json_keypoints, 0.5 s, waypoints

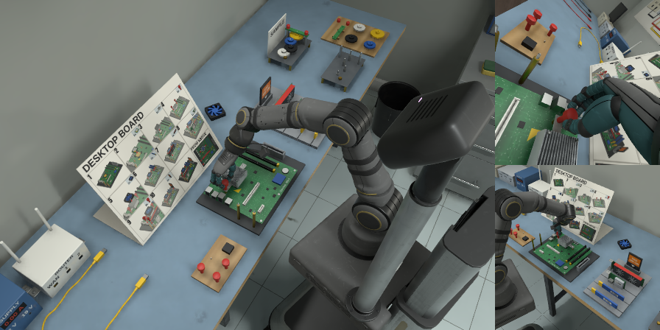R 446 186 75, 0 0 -100, 8 100 0, 14, tips 13 25 105, 21 52 105, 5 51 105. Base. Camera -167 651 1157, 45 -41 -79, -67 -74 0
{"arm": {"points": [445.8, 186.9, 195.3, 444.3, 169.6, 75.4, 447.0, 203.4, 75.3], "thumb": [12.7, 24.6, 104.8], "index": [20.7, 51.6, 105.3], "middle": [5.1, 50.7, 105.0]}, "base": [0.0, 0.0, 0.000]}

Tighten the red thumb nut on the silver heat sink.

{"arm": {"points": [444.8, 186.3, 195.2, 435.7, 180.8, 75.2, 453.4, 190.1, 75.1], "thumb": [14.4, 37.3, 101.5], "index": [19.5, 46.6, 104.0], "middle": [5.3, 47.1, 103.5]}, "base": [0.1, 0.1, 0.000]}
